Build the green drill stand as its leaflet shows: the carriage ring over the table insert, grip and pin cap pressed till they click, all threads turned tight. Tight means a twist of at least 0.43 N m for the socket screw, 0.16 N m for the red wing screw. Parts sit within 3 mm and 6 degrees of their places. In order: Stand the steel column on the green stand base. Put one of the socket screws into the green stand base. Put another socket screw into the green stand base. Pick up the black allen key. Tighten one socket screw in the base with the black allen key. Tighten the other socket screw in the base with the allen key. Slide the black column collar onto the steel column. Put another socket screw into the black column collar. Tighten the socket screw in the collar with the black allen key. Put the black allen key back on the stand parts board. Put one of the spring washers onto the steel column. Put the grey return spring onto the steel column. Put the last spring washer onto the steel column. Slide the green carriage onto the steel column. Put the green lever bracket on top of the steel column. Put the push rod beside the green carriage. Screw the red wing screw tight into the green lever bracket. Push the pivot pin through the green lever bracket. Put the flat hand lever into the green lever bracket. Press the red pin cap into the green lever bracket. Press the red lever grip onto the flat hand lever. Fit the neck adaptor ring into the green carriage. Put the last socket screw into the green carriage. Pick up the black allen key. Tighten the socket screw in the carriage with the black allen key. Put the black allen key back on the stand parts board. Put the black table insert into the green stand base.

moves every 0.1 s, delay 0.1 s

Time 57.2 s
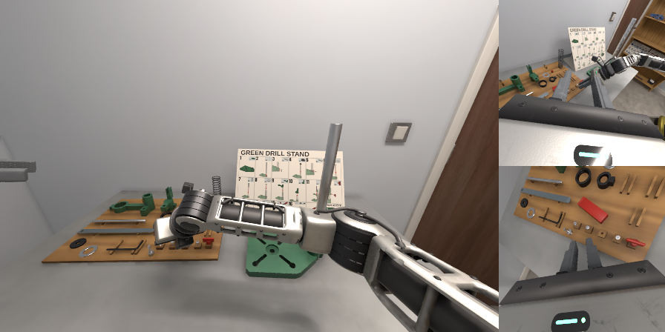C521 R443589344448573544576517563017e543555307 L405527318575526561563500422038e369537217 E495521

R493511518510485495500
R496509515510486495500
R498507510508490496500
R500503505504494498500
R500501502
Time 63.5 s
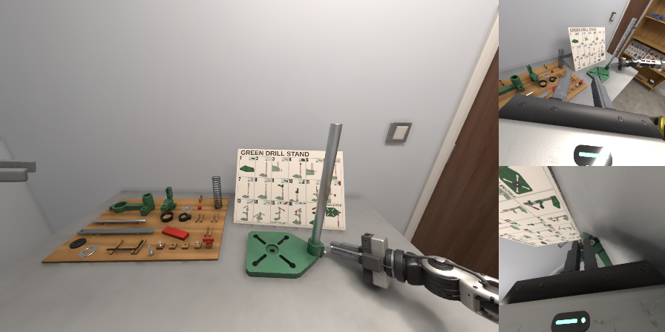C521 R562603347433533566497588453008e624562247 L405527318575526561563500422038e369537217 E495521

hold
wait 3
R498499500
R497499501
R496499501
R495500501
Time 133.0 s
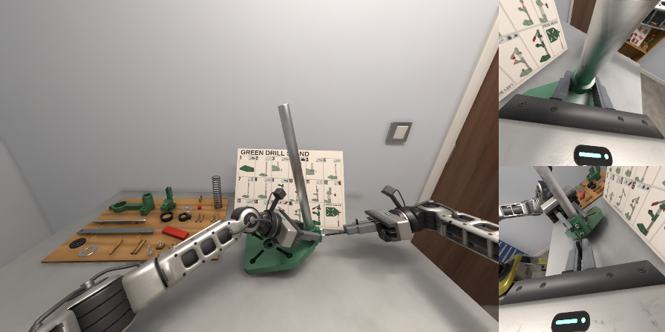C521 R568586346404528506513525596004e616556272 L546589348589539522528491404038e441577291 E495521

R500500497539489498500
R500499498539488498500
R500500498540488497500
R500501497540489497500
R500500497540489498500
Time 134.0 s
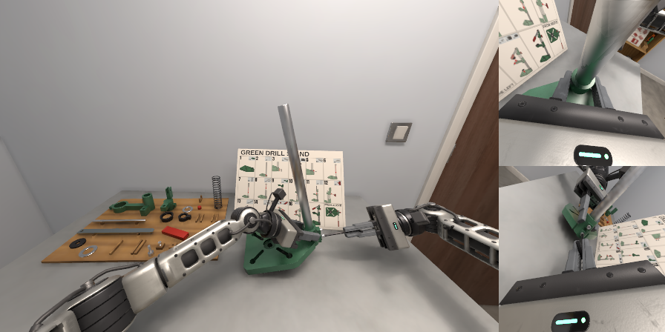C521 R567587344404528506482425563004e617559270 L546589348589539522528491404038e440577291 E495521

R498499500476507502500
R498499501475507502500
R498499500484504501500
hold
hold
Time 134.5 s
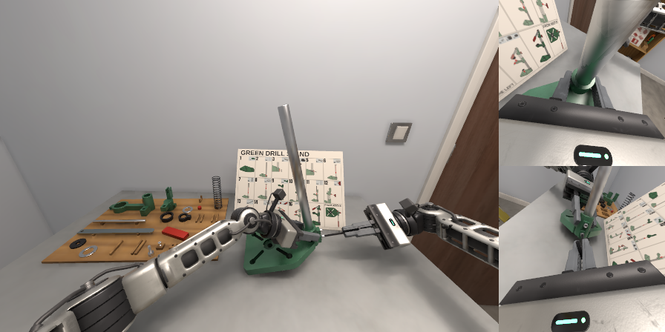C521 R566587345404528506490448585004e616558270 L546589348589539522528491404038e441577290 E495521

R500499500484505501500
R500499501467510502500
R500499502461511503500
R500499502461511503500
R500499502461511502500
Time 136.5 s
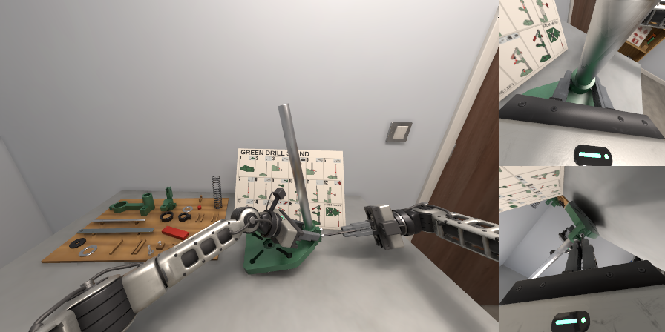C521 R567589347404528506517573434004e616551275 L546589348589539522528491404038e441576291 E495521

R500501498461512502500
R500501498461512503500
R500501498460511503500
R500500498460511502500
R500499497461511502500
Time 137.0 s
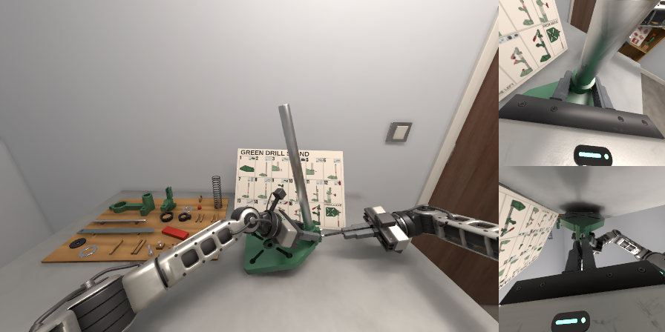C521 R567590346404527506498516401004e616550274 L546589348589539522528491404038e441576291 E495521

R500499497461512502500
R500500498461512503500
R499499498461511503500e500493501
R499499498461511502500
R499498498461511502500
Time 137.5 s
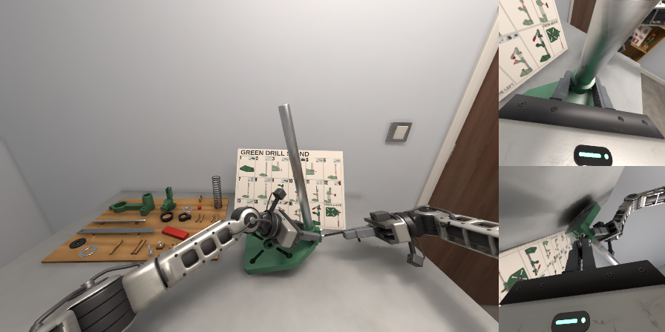C521 R567589345404527506479446418004e617548274 L546589348589539522528491404038e441576291 E495521

R499498498460511503500
R499498498460511503500
R499497499461511502500
R499498499464511502500
R499499499477507502500
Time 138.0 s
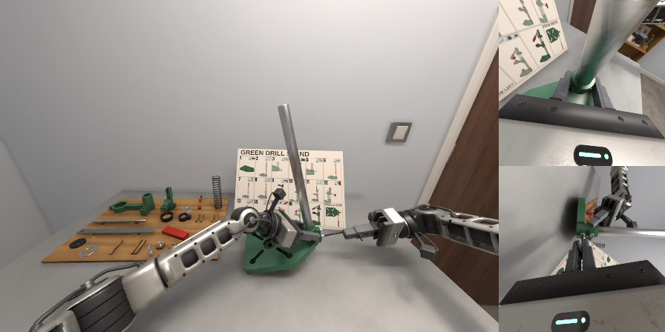C521 R566588344404528506471406481004e617545274 L546589348590539522528491404038e441577291 E495521

hold
R500499500499500500500
hold
hold
R503499499503499500500
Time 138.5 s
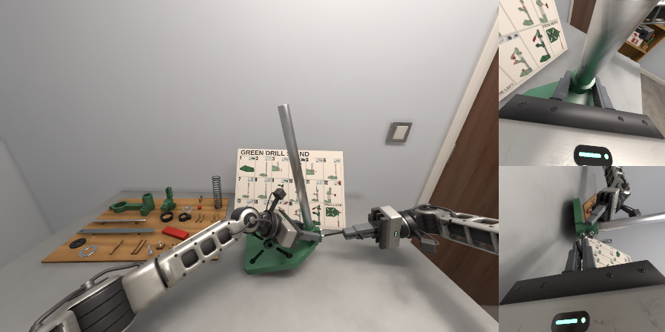C521 R566588344404528506472404495004e617545274 L546589348589539522528491404038e441577291 E495521

R505498499508498499500
R505499500520495498500
R502500500532491498500
R501502500538489498500
R501502500540488497500e499502501
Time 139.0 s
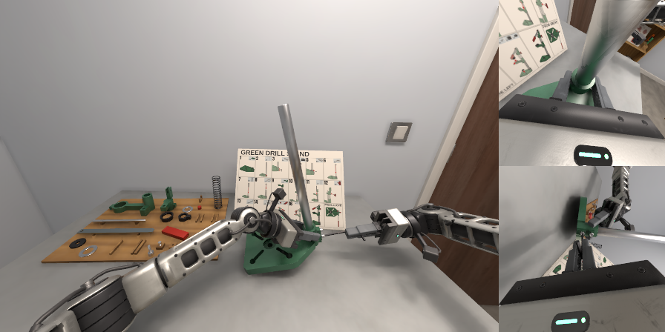C521 R568588344404528506472413459004e617546273 L546589348590539522528491404038e441577291 E495521

R500501501540489497500
R500500501539489497500
R500501501539489497500
R500500502540488498500
R500500502540488498500
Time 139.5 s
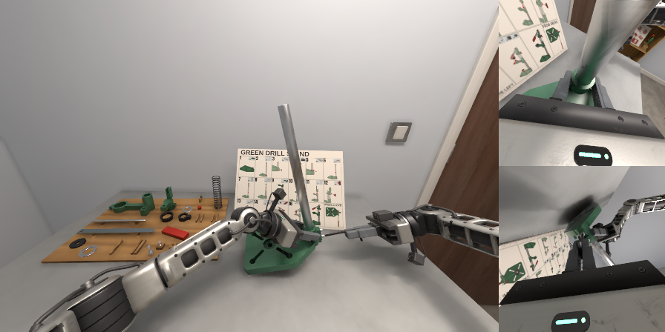C521 R568589345404528506486473405004e616549274 L546589348589539522528491404038e441577291 E495521

R500500501539489497500
R500500501539489497500
R500499501540489497500
R500499502540489498500e499501500
R500498502540489498500
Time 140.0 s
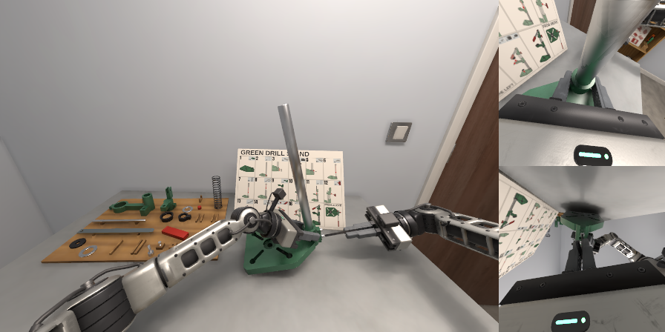C521 R568589346404528506505538408004e616551274 L546589348589539522528491404038e441577291 E495521

R499498501540489497500
R499498501539489497500
R500498501539489497500
R499498500540488497500
R499498499540488498500
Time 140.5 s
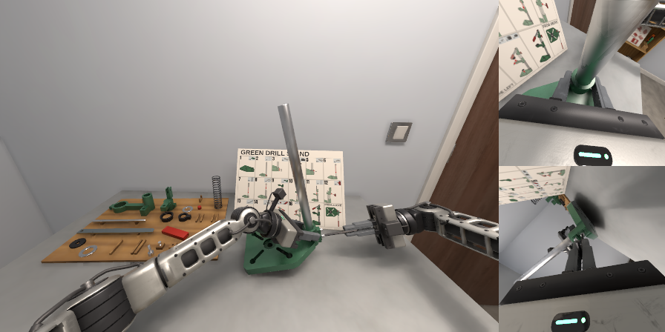C521 R568588347404528507523589460004e616552274 L546589348589539522528491404038e441576291 E495521

R499497500539488498500
R499497500539489498500
R499497499540489497500e501500499
R500498498540489497500
R500497499540489498500
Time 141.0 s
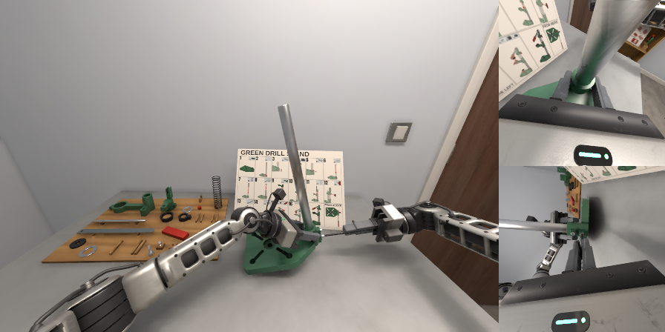C521 R568588347404528506528589536004e616554274 L546589348590539522528491404038e441577291 E495521

R500498498539489498500
R499498498539489497500
R499498498540489497500
R499498498540488498500
R500499497539488498500
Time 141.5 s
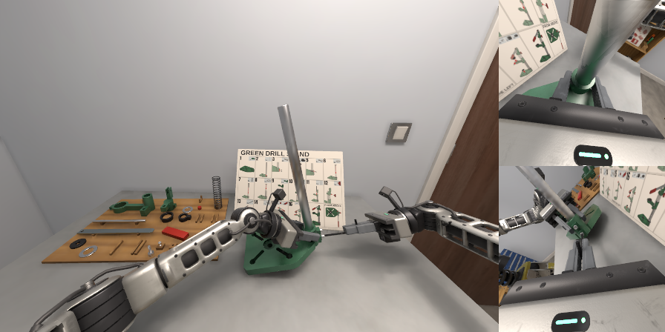C521 R568587346404528507518539590004e616556272 L546589348590539522528491404038e441577290 E495521

R499499497539488497500e501500498
R499499497540489497500
R500499498540489498500
R500501498540489498500
R500501498540488497500
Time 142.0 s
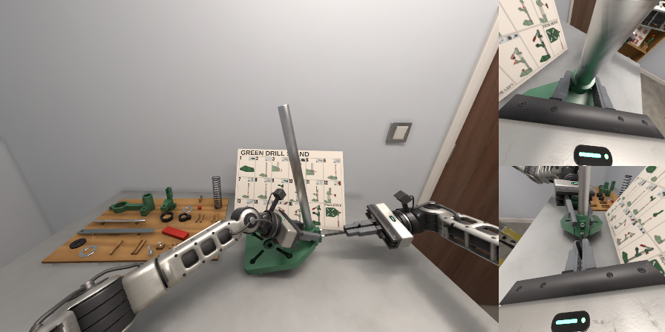C521 R568586345404527506497467594004e617557271 L546589348589539522528491404038e441577291 E495521

R500500497539488497500
R499501498537489498500
R497501499523494499500
R495501500
R496500500492502500500
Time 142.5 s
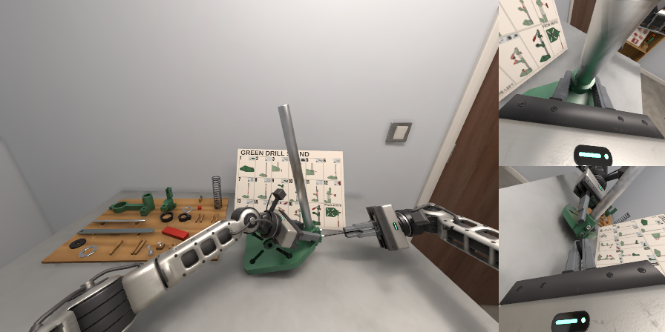C521 R567587344404528506482422560004e617560270 L546589348589539522528491404038e441577291 E495521

R497500500482505501500
R498499500476507502500e501494501
R498499500475507502500
R499499501484505501500
R500499500
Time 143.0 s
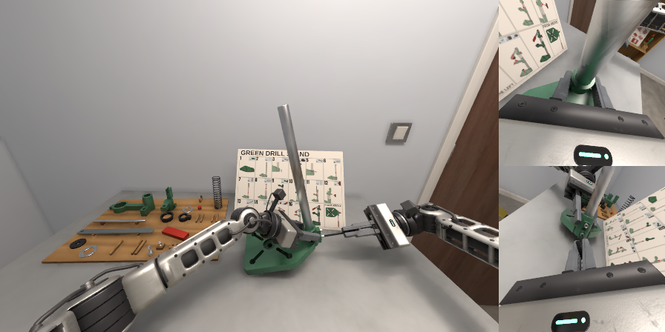C521 R566587345404528506490446584004e617558270 L546589348590539522528491404038e441577290 E495521

hold
R500499500500500500500
hold
hold
R500499500484505501500
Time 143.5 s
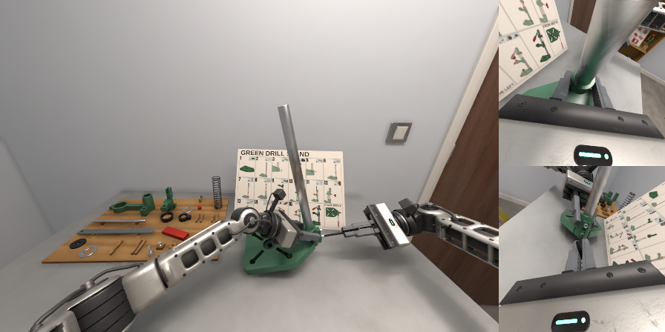C521 R566587345404528506490448585004e617558270 L546590348589539522528491404038e441577290 E495521

R500499501468510502500
R500499502461511503500
R500499502461511503500
R500499502461512502500
R500499501461512502500
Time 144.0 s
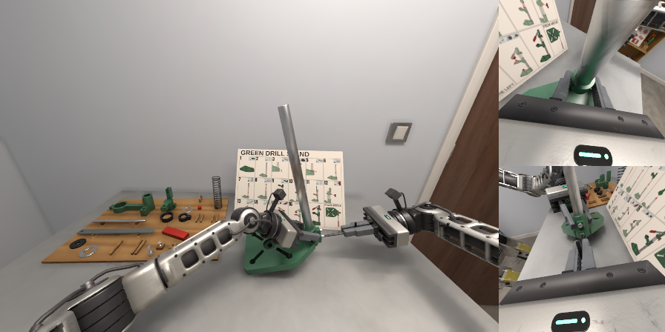C521 R566587346404527506508506600004e616557272 L546590348589539522528491404038e441577290 E495521

R500500502461512503500
R500501502461512503500
R500501502461512502500e500494504
R500500501461512502500
R500501501461512503500
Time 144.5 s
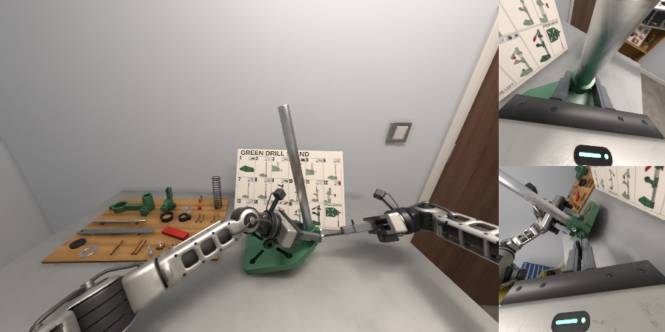C521 R566587347404528506525570566004e616555273 L546589348589539523528491404038e441576291 E495521

R501501501461512503500
R501502501461511503500
R500501500461511502500
R500501500461512502500
R500502499461512502500
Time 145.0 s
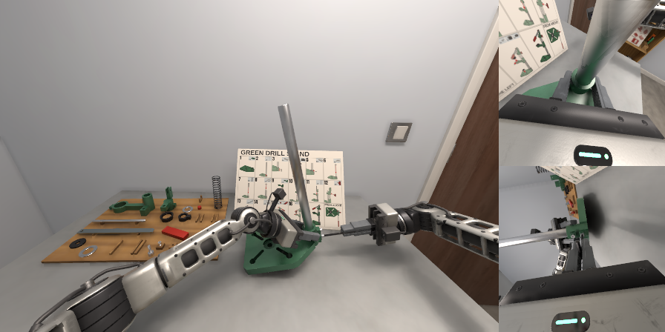C521 R566588347404528506528596496004e615553274 L546589348589539523528491404038e441576291 E495521

R501502499461512503500
R500501499461512503500e501494501
R500501499461511502500
R500501499461511502500
R500501498460512502500
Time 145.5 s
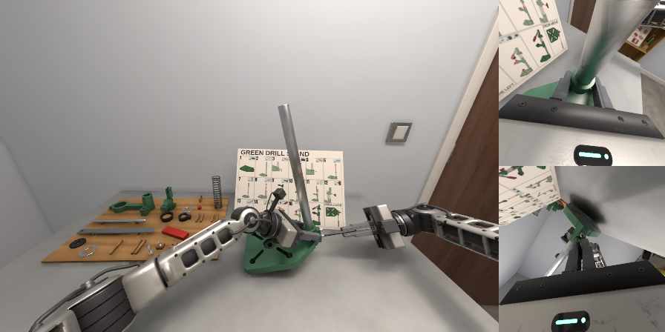C521 R567589347404528506515568428004e616551274 L546589348589539522528491404038e441576291 E495521

R500501498460512502500
R500500498461511503500
R500500498461511503500
R500500498461512502500
R500500498461512502500
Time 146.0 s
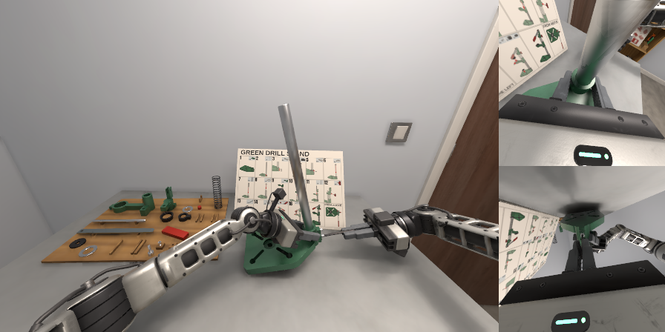C521 R567590345404527506492494401004e616549274 L546589348589539522528491404038e441576291 E495521

R500499498461511502500e500492502
R499499498461511502500
R499498498461512502500
R499499498460512503500
R499498498460511503500
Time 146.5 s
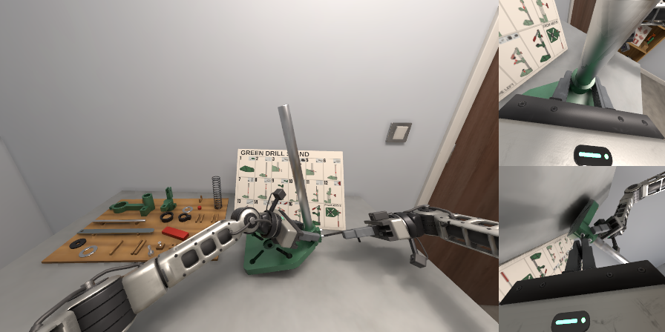C521 R566589344404528507475429434004e617547274 L546590348589539522528491404038e441577291 E495521

R499498498461511503500
R499498499461511502500
R499498499463511502500
R499498500477507502500
hold
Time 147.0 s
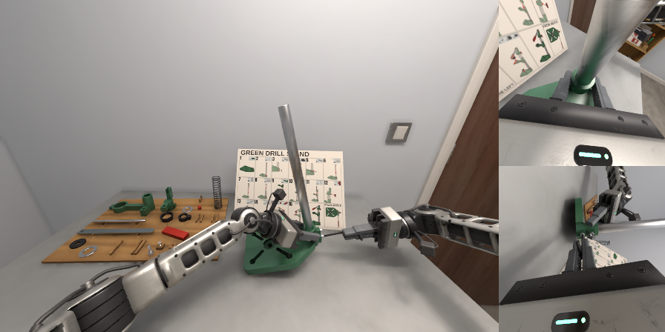C521 R566589344404528506472404492004e617545274 L546589348589539522528491404038e441577290 E495521

hold
R500500499
hold
R503499499503500499500
R506498500507498499500
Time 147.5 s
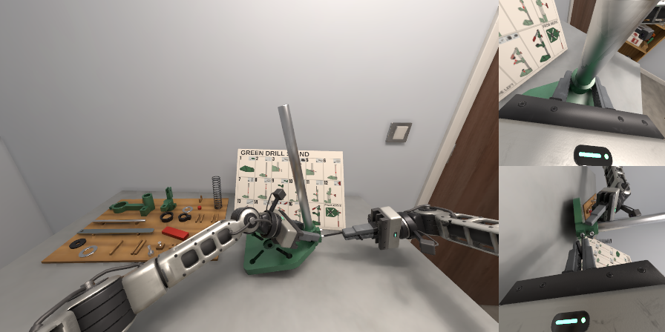C521 R566589344404527506472404494004e617545274 L546589348589539522528491404038e441577290 E495521

R506499500520494499500
R502501500533490498500
R500501500539489497500
R500501500539489497500
R500501500539489497500e500502500
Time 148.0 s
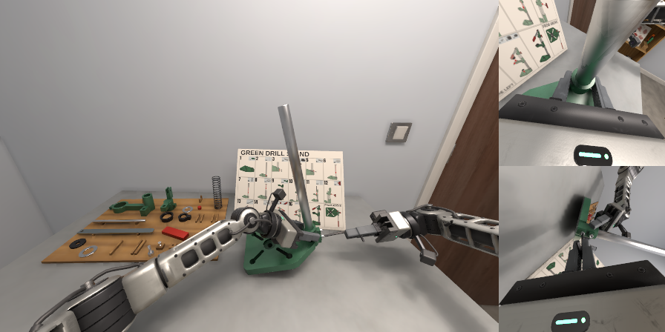C521 R568589344404528506473421445004e617546274 L546589348590539522528491404038e441577290 E495521

R500501501540489497500
R500500502540488498500
R501500502539488498500
R500500501539489497500
R500500501540489497500
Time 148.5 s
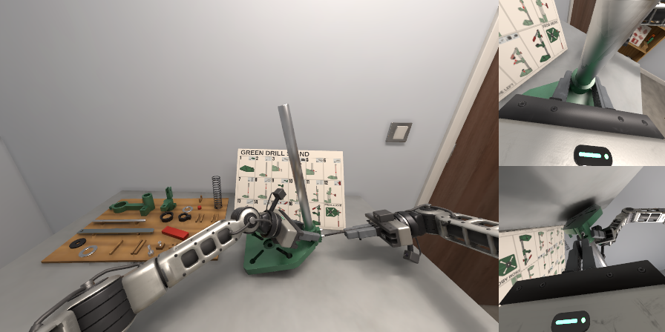C521 R568589345404527506488480403004e616549274 L546589348589539522528491404038e441577290 E495521

R500499502540489498500
R500499502539489498500
R500499501539489497500e499500502
R499498501540489497500
R499498501540489497500
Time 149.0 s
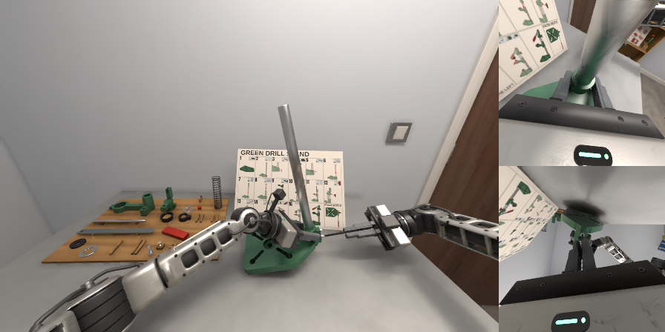C521 R568589346404528506509551415004e616551274 L546590348590539522528491404038e441577290 E495521

R499499501540489497500
R499498501540488498500
R499497500539488498500
R500497500539489497500
R500498500540489497500
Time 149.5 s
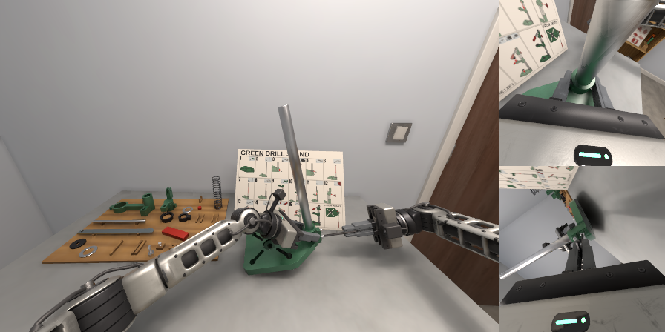C521 R568589347404528506525593475004e615553274 L546590348589539522528491404038e441577290 E495521

R500497499540489498500
R499497499539489498500
R499497499539489497500
R499498498540488497500e501500499
R500498498540488498500
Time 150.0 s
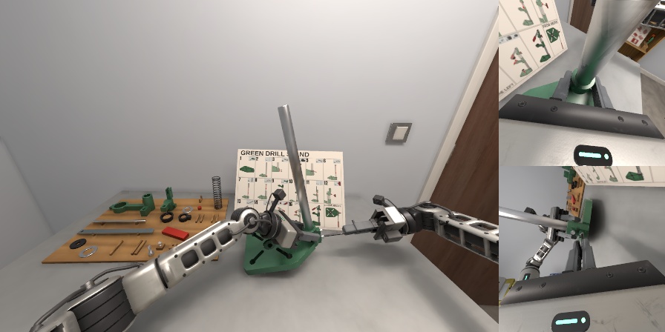C521 R568588347404528506527583549004e616555273 L546590348589539522528491404038e441577290 E495521

R500498498540489498500
R499499498539489497500
R499498498539489497500
R499498498540488498500
R500499497540488498500
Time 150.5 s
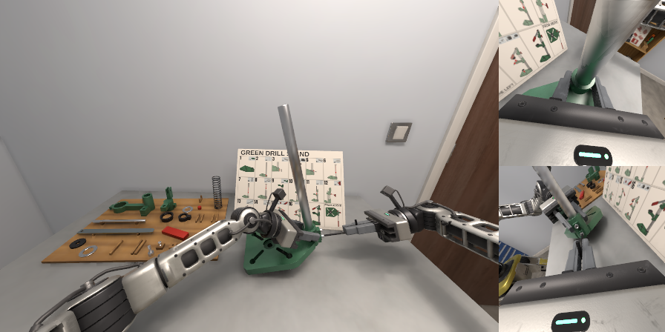C521 R567586346404528506514525596004e616556272 L546589348589539522528491404038e441577290 E495521

R500500497540489497500
R500500497539489497500e502500497
R500500497539488498500
R500500498540488498500
R500501498540489497500
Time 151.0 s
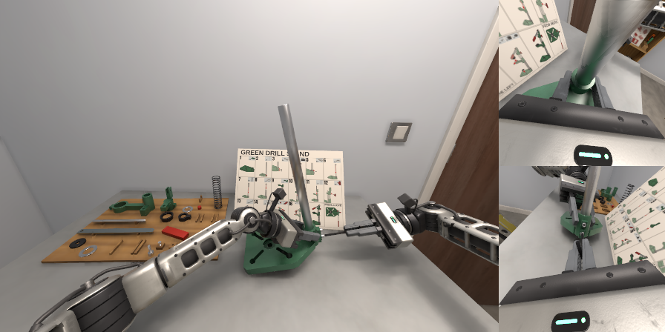C521 R568587345404527506492454588004e617557271 L546589348589539522528491404038e441576291 E495521

R499500498537490497500
R497501499523493499500
R495501499507498500500
R496500500492502500500
R498499500482505501500
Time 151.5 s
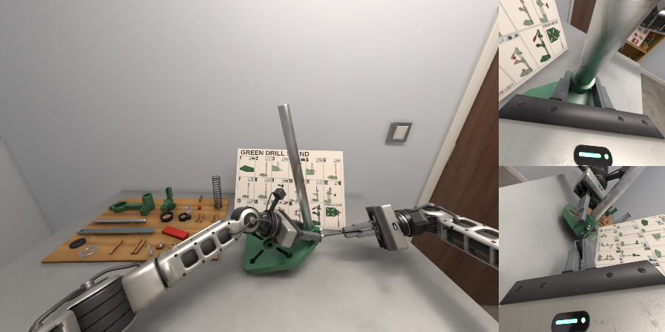C521 R566587344404528506482425564004e617559270 L546589348589539522528491404038e440576291 E495521

R498499501476507502500
R498499501476507502500
R499499500484504501500
R500499500
hold
